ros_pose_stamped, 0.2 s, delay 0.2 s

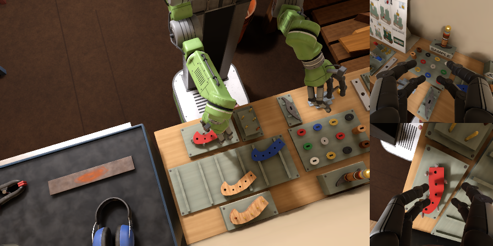R 395 -185 64, 0 1 -100, 91 42 0, 65, tips 18 -12 147, 18 69 147, -18 52 147, -18 -10 147. L 459 180 231, 68 36 -64, 47 -88 0, 60, tips 18 38 147, 18 -38 147, -18 -20 147, -18 20 147. Base. Camera 637 -368 1082, -28 8 -96, 30 95 -1
right_pose: {position: {x: 0.3953, y: -0.1854, z: 0.0637}, orientation: {x: -0.539, y: -0.842, z: -0.004, w: 0.002}}
right_gripper: {position: 0.0652}
right_thumb: {thumb_x: 0.0181, thumb_y: -0.0117, thumb_z: 0.1467}
right_index: {index_x: 0.0184, index_y: 0.0695, index_z: 0.1469}
right_middle: {middle_x: -0.0184, middle_y: 0.0517, middle_z: 0.1470}
right_ring: {ring_x: -0.0184, ring_y: -0.0097, ring_z: 0.1470}
left_pose: {position: {x: 0.4591, y: 0.1800, z: 0.2307}, orientation: {x: -0.880, y: -0.218, z: -0.410, w: 0.102}}
left_gripper: {position: 0.0597}
left_thumb: {thumb_x: 0.0184, thumb_y: 0.0381, thumb_z: 0.1470}
left_index: {index_x: 0.0184, index_y: -0.0376, index_z: 0.1466}
left_middle: {middle_x: -0.0184, middle_y: -0.0197, middle_z: 0.1469}
left_ring: {ring_x: -0.0184, ring_y: 0.0196, ring_z: 0.1469}
base: {forward: 0.0000, left: 0.0000, turn_left: 0.000}

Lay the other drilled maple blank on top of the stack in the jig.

right_pose: {position: {x: 0.4792, y: -0.1714, z: 0.0776}, orientation: {x: -0.539, y: -0.842, z: 0.001, w: 0.001}}
right_gripper: {position: 0.0643}
right_thumb: {thumb_x: 0.0181, thumb_y: -0.0115, thumb_z: 0.1467}
right_index: {index_x: 0.0184, index_y: 0.0697, index_z: 0.1467}
right_middle: {middle_x: -0.0184, middle_y: 0.0520, middle_z: 0.1470}
right_ring: {ring_x: -0.0184, ring_y: -0.0098, ring_z: 0.1474}
left_pose: {position: {x: 0.4598, y: 0.1802, z: 0.2303}, orientation: {x: -0.880, y: -0.218, z: -0.409, w: 0.101}}
left_gripper: {position: 0.0593}
left_thumb: {thumb_x: 0.0184, thumb_y: 0.0379, thumb_z: 0.1470}
left_index: {index_x: 0.0184, index_y: -0.0372, index_z: 0.1470}
left_middle: {middle_x: -0.0184, middle_y: -0.0199, middle_z: 0.1472}
left_ring: {ring_x: -0.0184, ring_y: 0.0198, ring_z: 0.1472}
